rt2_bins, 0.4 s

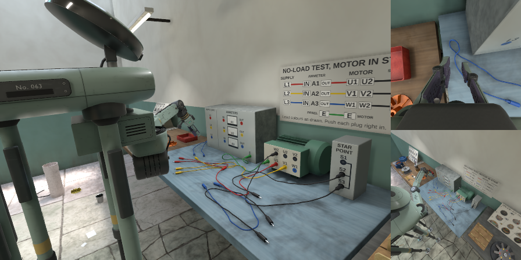R 742 553 88, 52 -1 -85, -14 -99 -7, 26. Base. Camera 39 -646 437, 49 84 -23, 85 -51 -8

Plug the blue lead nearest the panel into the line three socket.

0 107 105 129 128 145 42 200 128 128 128
